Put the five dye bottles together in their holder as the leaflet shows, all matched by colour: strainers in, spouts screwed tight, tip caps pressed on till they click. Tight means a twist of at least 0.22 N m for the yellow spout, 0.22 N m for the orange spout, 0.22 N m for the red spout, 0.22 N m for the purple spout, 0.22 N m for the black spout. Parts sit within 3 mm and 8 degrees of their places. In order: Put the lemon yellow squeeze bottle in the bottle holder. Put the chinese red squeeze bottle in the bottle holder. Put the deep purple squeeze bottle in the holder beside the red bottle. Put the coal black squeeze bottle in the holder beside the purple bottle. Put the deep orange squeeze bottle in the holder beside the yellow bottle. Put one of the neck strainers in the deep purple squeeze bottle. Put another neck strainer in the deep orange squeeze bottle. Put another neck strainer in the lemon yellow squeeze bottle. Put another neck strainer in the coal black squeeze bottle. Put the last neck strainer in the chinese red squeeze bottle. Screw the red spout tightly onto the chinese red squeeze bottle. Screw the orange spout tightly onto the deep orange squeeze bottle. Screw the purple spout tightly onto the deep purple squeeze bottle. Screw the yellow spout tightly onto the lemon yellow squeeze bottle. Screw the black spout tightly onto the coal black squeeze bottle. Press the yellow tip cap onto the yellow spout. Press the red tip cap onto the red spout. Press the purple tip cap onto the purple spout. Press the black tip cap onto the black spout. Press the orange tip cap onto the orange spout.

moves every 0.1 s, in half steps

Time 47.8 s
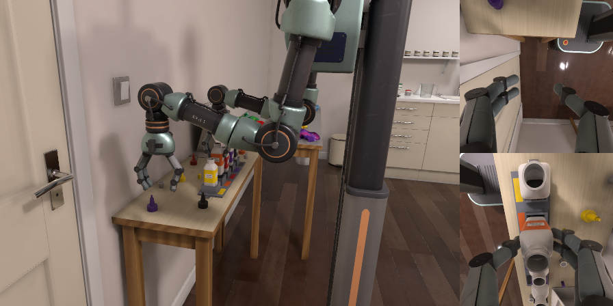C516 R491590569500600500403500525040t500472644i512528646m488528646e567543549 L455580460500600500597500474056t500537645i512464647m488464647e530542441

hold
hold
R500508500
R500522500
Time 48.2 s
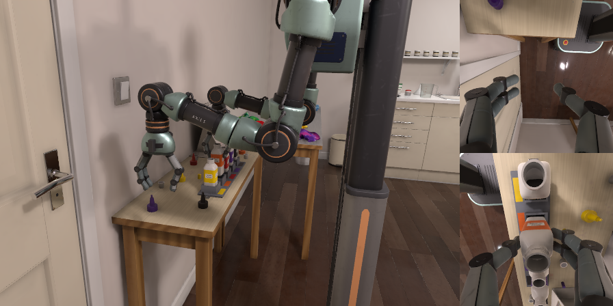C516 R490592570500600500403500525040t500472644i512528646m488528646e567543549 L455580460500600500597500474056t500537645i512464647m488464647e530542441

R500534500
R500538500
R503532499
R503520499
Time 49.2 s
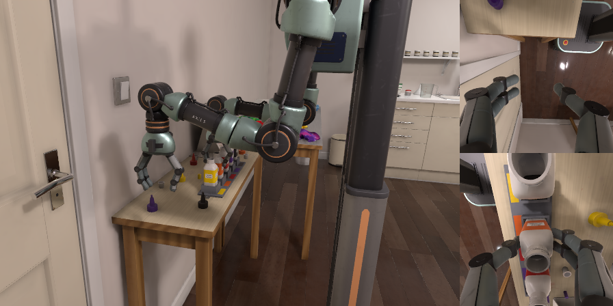C516 R490600570500600500403500525040t500471644i512529646m488529646e567543549 L455580460500600500597500474056t500537645i512464647m488464647e530542441

Rt500498500i500503500m500503500
Rt500497500i500504500m500504500
R503498499t500495500i500506500m500505500
R503484499t500494500
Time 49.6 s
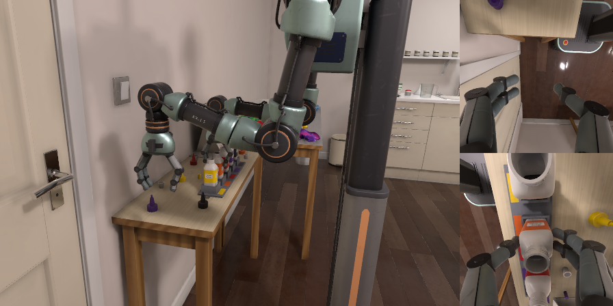C516 R490600570500600500403500525048t500467645i512533646m488533646e567543549 L455580460500600500597500474056t500537645i512464647m488464647e530542441

R503466499i500503500m500503500
R502444501
R503434503
R506442518
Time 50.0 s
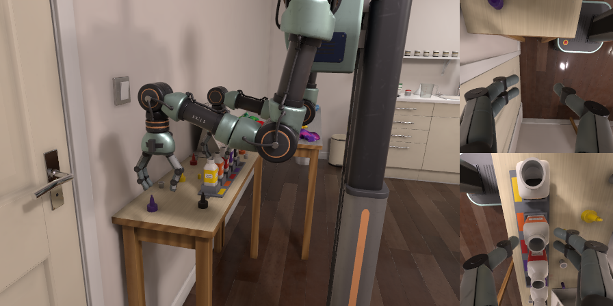C516 R490590570499600500403499525055t500463645i512536646m488535646e567543550 L455580460500600500597500474056t500537645i512464647m488464647e530542441

R510456537
R517470566
R524476591
R528480601
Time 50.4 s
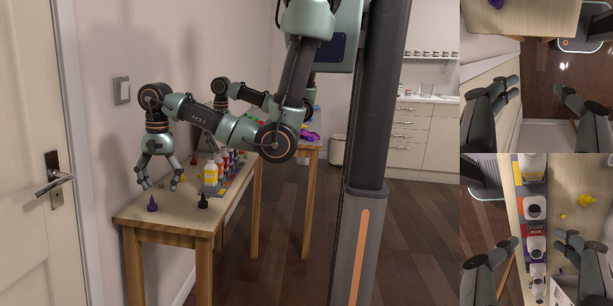C516 R493583583500600501403500525055t500463645i512536646m488535646e570541567 L455580460500600500597500474056t500537645i512464647m488464647e530542441

R529480606
R528482601
R529482604
R529486604
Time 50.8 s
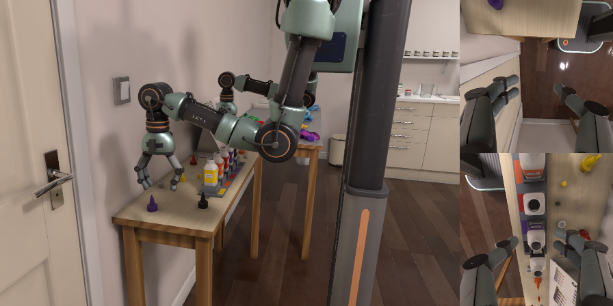C516 R499579606500600500403500525055t500463645i512536646m488535646e578530594 L455580460500600500597500474056t500537645i512464647m488464647e530542441

R529490604
R529500600
R531510600
R534526593500500500500
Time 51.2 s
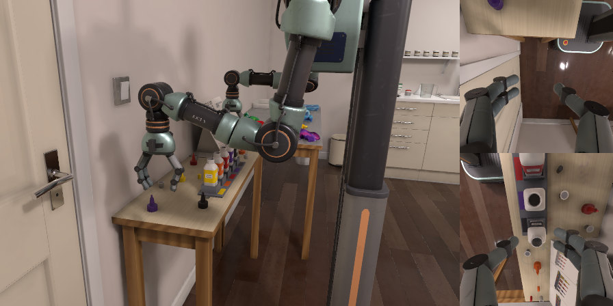C516 R505579626500600500403500525056t500463645i512536646m488535646e583516609 L455580460500600500597500474056t500537645i512464647m488464647e530542441

R538542590
R540558580
R542564570
R546570559
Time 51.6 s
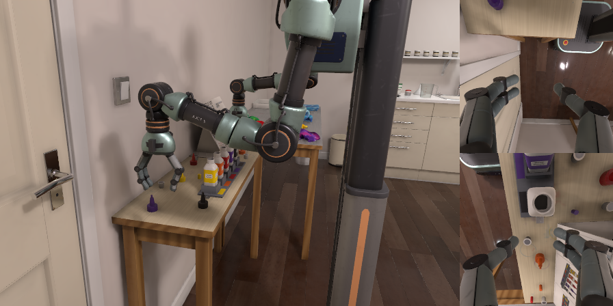C516 R512590645500600499403500525056t500463645i512536646m488535646e582514611 L455580460500600500597500474056t500537645i512464647m488464647e530542441

R548572551
R545566541
R539554530
R527534518
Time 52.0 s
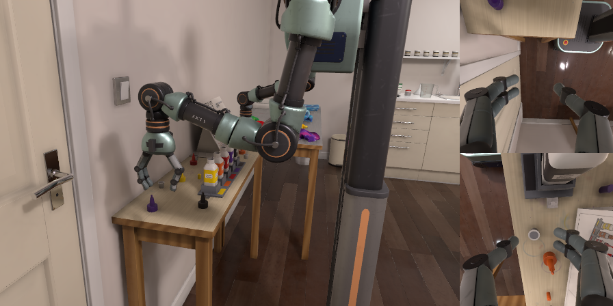C516 R522605656500600499403500525056t500463645i512536646m488535646e579517609 L455580460500600500597500474056t500537645i512464647m488464647e530542441

R518520510
R510508502
hold
hold
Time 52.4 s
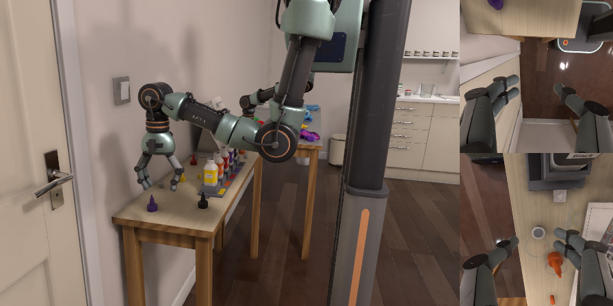C516 R525609658500600500403500525056t500463645i512536646m488535646e578517608 L455580460500600500597500474056t500537645i512464647m488464647e530542441

hold
hold
hold
R499496497
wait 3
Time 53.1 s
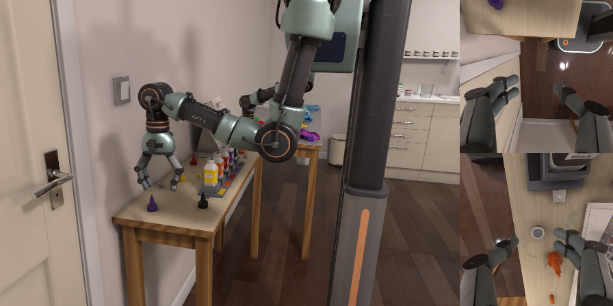C516 R525609658500600500403500525056t500463645i512536646m488535646e578518608 L455580460500600500597500474056t500537645i512464647m488464647e530542441

R501506498t500505500i500495500m500495500
R499518497
R499530497
R501534498t500500501i500499500m500500501
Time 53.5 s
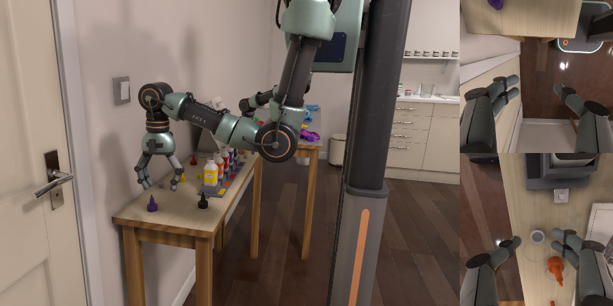C516 R525614658500600500403500525047t500467645i512531646m488531646e575519607 L455580460500600500597500474056t500537645i512464647m488464647e530542441

R501526498t500506499i500495499m500495499
R501516498t500502500i500498500m500498500
Rt500506499i500495499m500495499
Rt500499501i500501501m500500501
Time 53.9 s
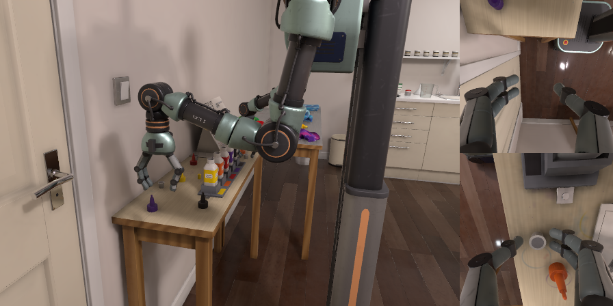C516 R525618658500600500403500525041t500470645i512529646m488529646e571521605 L455580460500600500597500474056t500537645i512464647m488464647e530542441

R501496498t500499501
Ri500502501
Rt500504500i500496500m500496500
R501498498t500505500i500495500m500494500
R501500498t500505500i500494500
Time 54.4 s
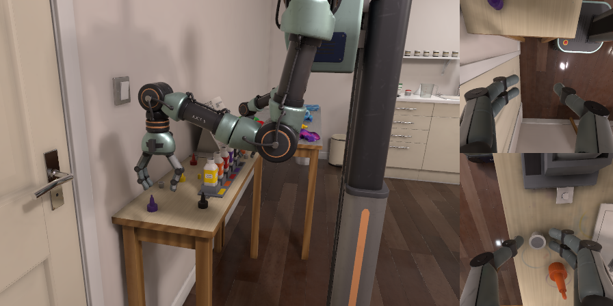C516 R525618658500600500403500525037t500472645i512527647m488526647e571521605 L455580460500600500597500474056t500537645i512464647m488464647e530542441

Rt500505500i500495500m500494500
Rt500505500i500495500m500494500
Rt500505500i500494500m500494500
Rt500505500i500495500m500494500
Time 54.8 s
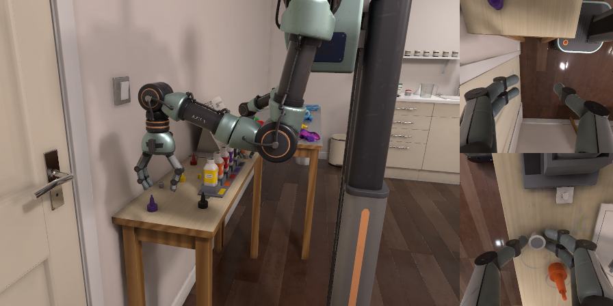C516 R525618658500600500403500525027t500477645i512522647m488521647e570521605 L455580460500600500597500474056t500537645i512464647m488464647e530542441

Rt500505500i500494500m500494500
Rt500505500i500494500m500494500
Rt500505500i500494500m500494500
Rt500505500i500494500m500494500
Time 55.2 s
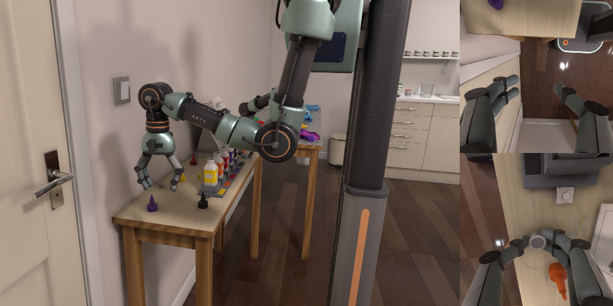C516 R525618658500600500403500525015t500483646i512515647m488514647e570521605 L455580460500600500597500474056t500537645i512464647m488464647e530542441

Rt500501499i500499499m500498499
R501494498t500505498i500497498m500496498
R501480498t500509496i500494497m500493496
R499458497t500512495i500492497m500491496
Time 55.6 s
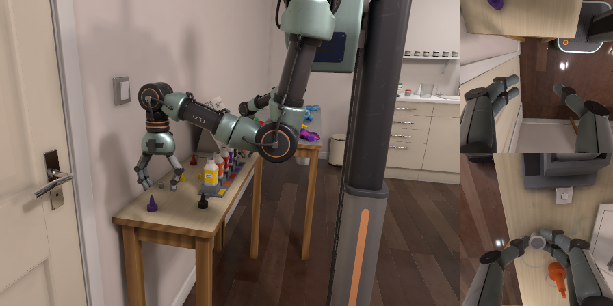C516 R524616658500600500403500525013t500484645i512514646m488513647e572521605 L455580460500600500597500474056t500537645i512464647m488464647e530542441

R491430492
R479406482
R471396470t500510496
R463400458m500491497
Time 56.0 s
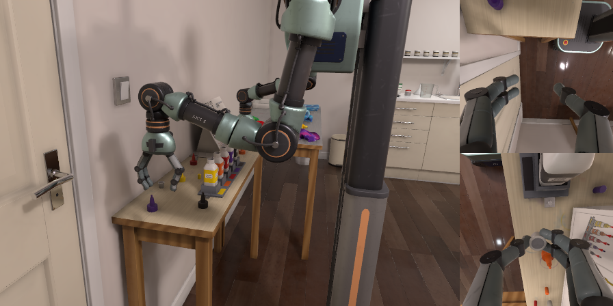C516 R520598655500600501403500525011t500485645i512513646m488513647e582514611 L455580460500600500597500474056t500537645i512464647m488464647e530542441

R458410445498494499500
R457418432498484499500
R458436415500460500500
R463460404500440500500
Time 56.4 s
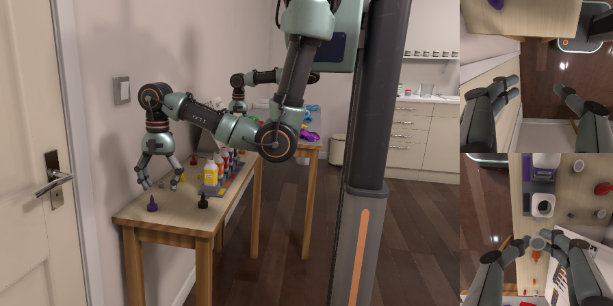C516 R511582641500600501400500510011t500485645i512513646m488513647e585510613 L455580460500600500597500474056t500537645i512464647m488464647e530542441

R463480397498430499500
R466496396498434499500
R470506402498452499500
R476510420500474500500
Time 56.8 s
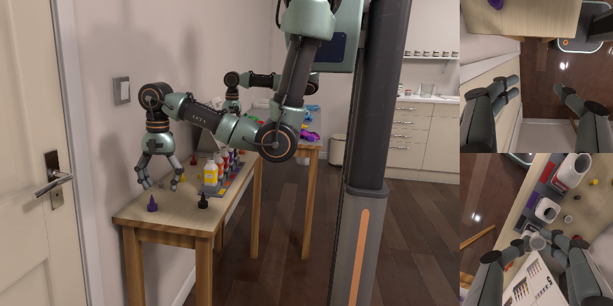C516 R504580622500600500405500468011t500485645i512513646m488513647e582521604 L455580460500600500597500474056t500537645i512464647m488464647e530542441

R485506448499490502500
R494504469
R500502485
R501500492
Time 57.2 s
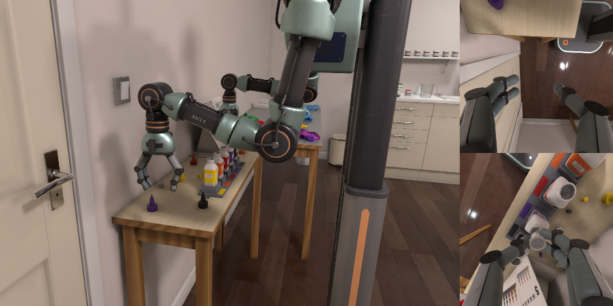C516 R501582612500600500408500461011t500485645i512513646m488513647e580527598 L455580460500600500597500474056t500537645i512464647m488464647e530542441

hold
R501498498
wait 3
R502500496
R502504496
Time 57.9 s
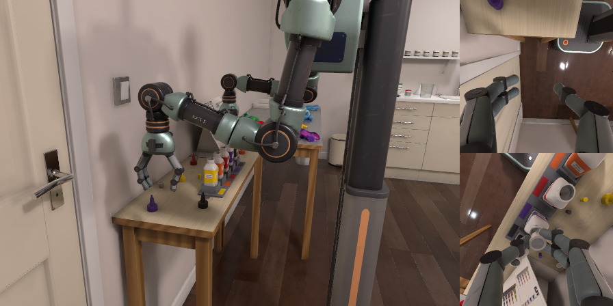C516 R501582611500600500408500461011t500485645i512513646m488513647e580527597 L455580460500600500597500474056t500537645i512464647m488464647e530542441

R502508496501500498500
R501508498
R501508498
R501508498
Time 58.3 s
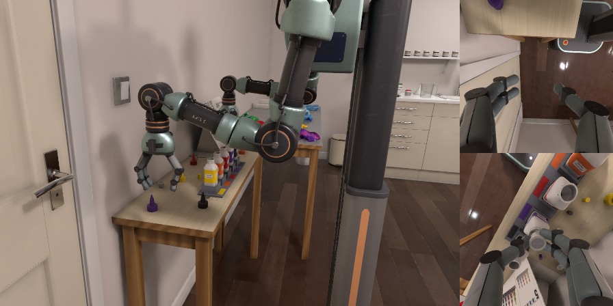C516 R501584611501600500408501461011t500485645i512513646m488513647e579528596 L455580460500600500597500474056t500537645i512464647m488464647e530542441

R503508499
R503508499
hold
R501498498
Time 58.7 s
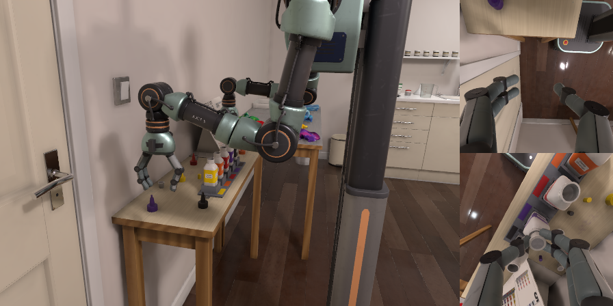C516 R501586611500600500408500461011t500485645i512512646m488513647e579529595 L455580460500600500597500474056t500537645i512464647m488464647e530542441

hold
hold
R503498499
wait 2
Rt500508497i500495499m500492497
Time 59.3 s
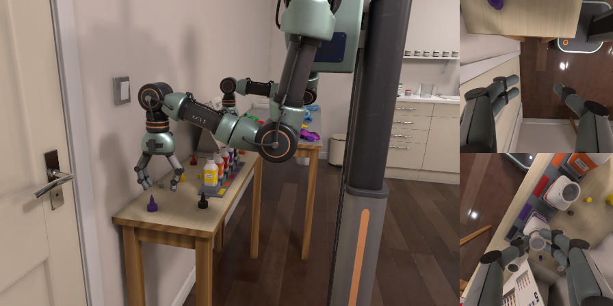C516 R501586611501600500408500461011t500485645i512513646m488513647e579529595 L455580460500600500597500474056t500537645i512464647m488464647e530542441

Rt500504499i500498500m500497499
Rt500499500i500501500m500501500
Rt500498500i500502500m500502500
R501498498t500497500i500503500m500503500
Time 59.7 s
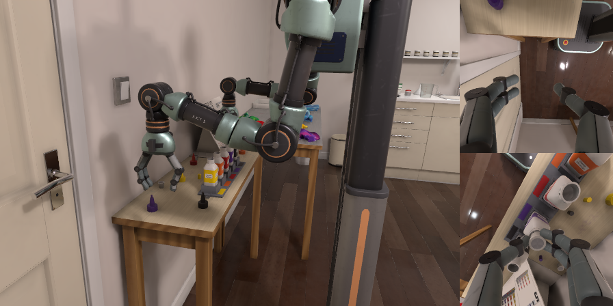C516 R501586611501600500408500461014t500483645i512513646m488514647e579529595 L455580460500600500597500474056t500537645i512464647m488464647e530542441

Rt500496500i500505500m500504500
Rt500491500i500512500m500512500
Rt500493500i500513500m500510500
Ri500513501m500507500
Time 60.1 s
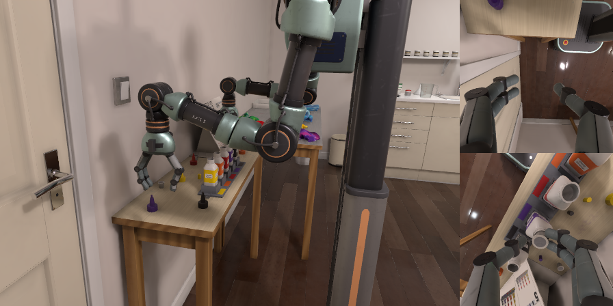C516 R501586611501600500408500461032t500475645i512523646m488524647e579529595 L455580460500600500597500474056t500537645i512464647m488464647e530542441

Ri500510501
Ri500502501
Ri500497500
hold
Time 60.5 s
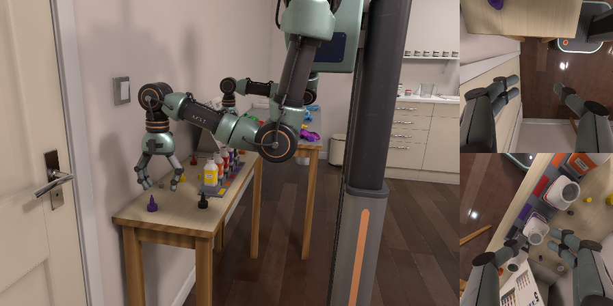C516 R501586611501600500408501461035t500474645i512527647m488525647e579529595 L455580460500600500597500474056t500537645i512464647m488464647e530542441

hold
hold
R498484499
R488470503
R464472513500498500500
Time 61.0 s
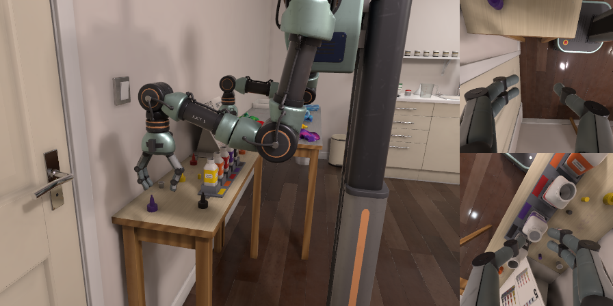C516 R500583612500600500408500461034t500474645i512526647m488525647e577528596 L455580460500600500597500474056t500537645i512464647m488464647e530542441

R443488521
R432518521500496500500
R434550513502496501500
R446576503501496503500
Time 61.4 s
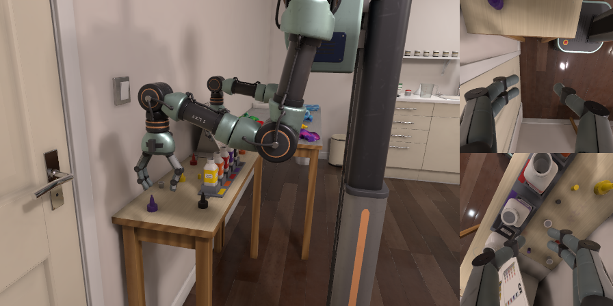C516 R488585616501600499409500459034t500474645i512526647m488525647e561531591 L455580460500600500597500474056t500537645i512464647m488464647e530542441

R463588495501496503500
R477584492502496501500
R486570492
R494548493
